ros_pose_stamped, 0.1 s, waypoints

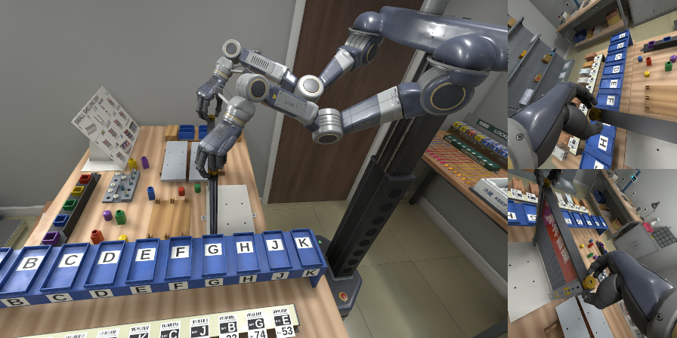R 646 -129 1190, 0 0 -100, 78 63 0, 35, tips 15 22 124, 24 72 125, 6 72 125, -10 40 66, -22 39 59. L 646 192 1189, 0 0 -100, -78 -63 0, 36, tips 15 -21 124, 24 -72 126, 6 -72 126, -10 -40 66, -22 -40 59. Base. Camera 657 729 1610, -18 -77 -61, -98 15 10
right_pose: {position: {x: 0.6459, y: -0.1295, z: 1.1897}, orientation: {x: -0.431, y: -0.902, z: 0.001, w: 0.000}}
right_gripper: {position: 0.0353}
right_thumb: {thumb_x: 0.0148, thumb_y: 0.0216, thumb_z: 0.1243}
right_index: {index_x: 0.0237, index_y: 0.0720, index_z: 0.1255}
right_middle: {middle_x: 0.0061, middle_y: 0.0718, middle_z: 0.1250}
right_ring: {ring_x: -0.0100, ring_y: 0.0402, ring_z: 0.0659}
right_little: {little_x: -0.0217, little_y: 0.0395, little_z: 0.0592}
left_pose: {position: {x: 0.6463, y: 0.1917, z: 1.1895}, orientation: {x: 0.901, y: -0.433, z: -0.001, w: 0.001}}
left_gripper: {position: 0.0360}
left_thumb: {thumb_x: 0.0150, thumb_y: -0.0212, thumb_z: 0.1245}
left_index: {index_x: 0.0235, index_y: -0.0722, index_z: 0.1257}
left_middle: {middle_x: 0.0061, middle_y: -0.0721, middle_z: 0.1256}
left_ring: {ring_x: -0.0098, ring_y: -0.0402, ring_z: 0.0658}
left_little: {little_x: -0.0219, little_y: -0.0397, little_z: 0.0588}
base: {forward: 0.0000, left: 0.0000, turn_left: 0.000}

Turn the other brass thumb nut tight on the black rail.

right_pose: {position: {x: 0.6456, y: -0.1285, z: 1.1907}, orientation: {x: -0.424, y: -0.906, z: 0.001, w: 0.000}}
right_thumb: {thumb_x: 0.0150, thumb_y: 0.0219, thumb_z: 0.1242}
right_index: {index_x: 0.0238, index_y: 0.0721, index_z: 0.1255}
right_middle: {middle_x: 0.0061, middle_y: 0.0717, middle_z: 0.1251}
right_ring: {ring_x: -0.0101, ring_y: 0.0410, ring_z: 0.0660}
right_little: {little_x: -0.0217, little_y: 0.0396, little_z: 0.0592}
left_pose: {position: {x: 0.6461, y: 0.1918, z: 1.1896}, orientation: {x: 0.905, y: -0.426, z: -0.001, w: 0.001}}
left_gripper: {position: 0.0365}
left_thumb: {thumb_x: 0.0148, thumb_y: -0.0213, thumb_z: 0.1245}
left_index: {index_x: 0.0228, index_y: -0.0731, index_z: 0.1257}
left_middle: {middle_x: 0.0061, middle_y: -0.0714, middle_z: 0.1257}
left_ring: {ring_x: -0.0099, ring_y: -0.0400, ring_z: 0.0641}
left_little: {little_x: -0.0209, little_y: -0.0387, little_z: 0.0598}
base: {forward: 0.0001, left: -0.0001, turn_left: 0.000}
